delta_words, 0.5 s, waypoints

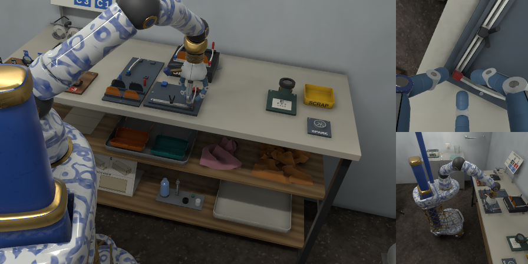R 32 748 1093, 0 100 -4, 22 4 98, 31, tips 0 -28 146, 18 11 146, -18 11 146. Base. Camera 798, 5 63 77, 100 -7 0

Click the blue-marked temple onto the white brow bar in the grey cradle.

R left 57 up 21 away 48 tipaway 0 open 3t500503500i504502500m496501501 B500500500
